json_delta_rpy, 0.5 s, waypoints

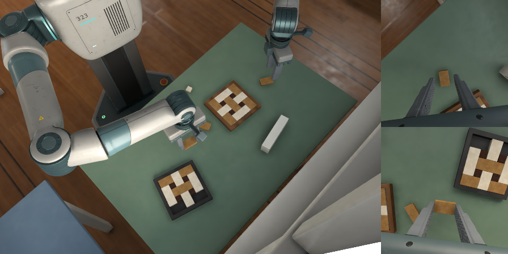R 544 38 68, 0 0 -100, -1 -100 0, 48. L 485 448 74, 1 0 -100, 94 -34 1, 45. Base. Camera 951 -110 1096, -40 16 -90, 54 84 -8

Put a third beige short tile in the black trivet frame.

{"right": {"position": {"x": 124.6, "y": -115.5, "z": -2.1}, "rotation": {"roll": -0.1, "pitch": -0.4, "yaw": -4.0}, "grip": 0.33}, "left": {"position": {"x": -0.1, "y": 0.1, "z": -0.1}}}
